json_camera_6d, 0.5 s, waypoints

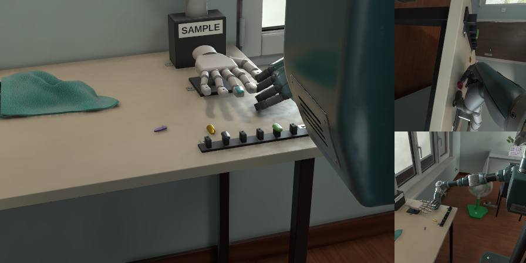R 131 -61 1271, -69 41 60, -46 40 -79, 12, tips 17 28 106, 17 66 108, 6 43 73, -10 40 65, -21 39 59. Base. Camera 534, -2 -89 -46
{"arm": {"position": [0.131, -0.061, 1.271], "rotation": [0.564, 0.821, 0.088, -0.459, 0.400, -0.794], "gripper": 0.012, "thumb": [0.017, 0.028, 0.106], "index": [0.017, 0.066, 0.108], "middle": [0.006, 0.043, 0.073], "ring": [-0.010, 0.040, 0.065], "little": [-0.021, 0.039, 0.059]}, "base": [0.000, 0.000, 0.000]}

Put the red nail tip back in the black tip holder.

{"arm": {"position": [0.132, -0.064, 1.272], "rotation": [0.551, 0.830, 0.094, -0.469, 0.400, -0.787], "gripper": 0.013, "thumb": [0.017, 0.027, 0.107], "index": [0.017, 0.066, 0.108], "middle": [0.006, 0.044, 0.075], "ring": [-0.010, 0.040, 0.065], "little": [-0.021, 0.039, 0.059]}, "base": [0.000, 0.000, 0.000]}
